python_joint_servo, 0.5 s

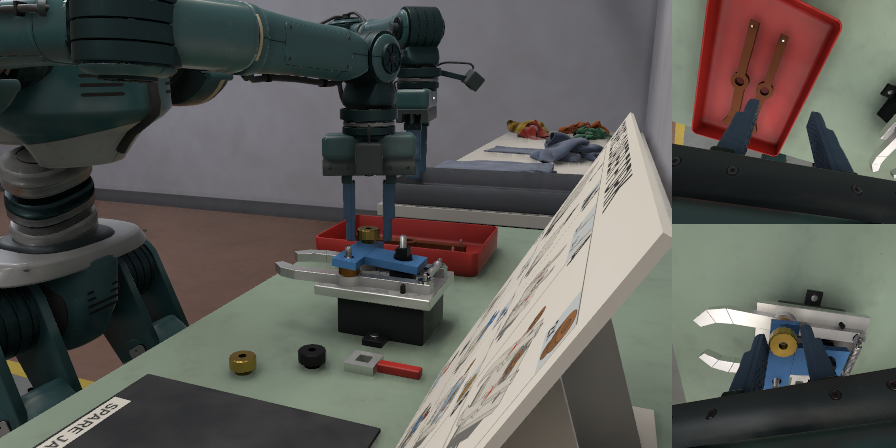R joints 90 10 -95 83 -89 85 142, 465 19 105, 0 0 -100, 93 36 0, 34. L joints 96 52 -93 103 -86 90 -121, 460 242 152, 0 0 -100, 14 -99 0, 51. Torso joints 426. Base. Camera 727 -672 294, -40 89 -24, 92 40 -2
right.servo_j([1.575, 0.168, -1.655, 1.444, -1.555, 1.488, 2.482])
right.gripper.move(0.034)
left.servo_j([1.670, 0.912, -1.627, 1.799, -1.507, 1.579, -2.121])
left.gripper.move(0.051)
torso.move(0.426)
base.move(0.000, 0.000, 0.000)

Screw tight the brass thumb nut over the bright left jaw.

right.servo_j([1.568, 0.167, -1.645, 1.442, -1.562, 1.497, 1.298])
right.gripper.move(0.037)
